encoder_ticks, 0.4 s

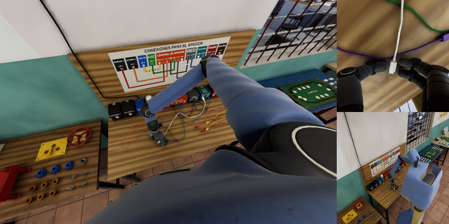R joints 75 24 -117 116 -69 -20 -41, 464 -74 6, -12 -6 -99, -74 -66 13, 25, tips 0 -24 158, 15 23 160, -15 23 160. Torso joints 878. Base. Head -20 54. Camera 126 -29 884, 55 -20 -81, -34 -94 0
2903,2323,714,3368,1262,1825,1585,25,0,-24,158,15,23,160,-15,23,160,878,0,0,2048,1820,2663

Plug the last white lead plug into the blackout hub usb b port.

2902,2334,713,3361,1266,1825,1568,24,0,-24,158,15,23,160,-15,22,160,878,0,0,2048,1821,2663
